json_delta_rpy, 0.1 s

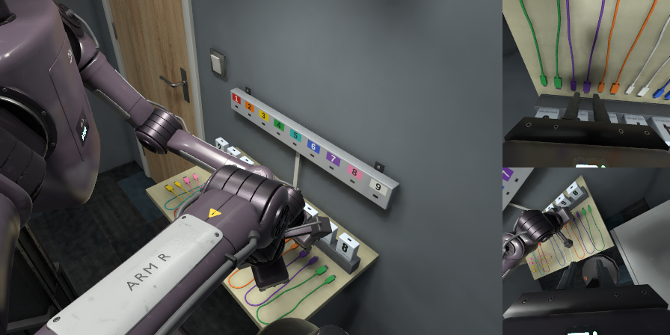R 404 -222 275, 20 38 -90, 6 -93 -37, 36. L 563 -45 56, 34 15 -93, -41 91 0, 23. Base. Camera 283 -579 796, 20 75 -63, 97 -25 0

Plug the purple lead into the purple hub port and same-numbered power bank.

{"left": {"position": {"x": 0.5, "y": 1.0, "z": -6.0}, "rotation": {"roll": 0.4, "pitch": -0.6, "yaw": 0.0}, "grip": 0.26}}
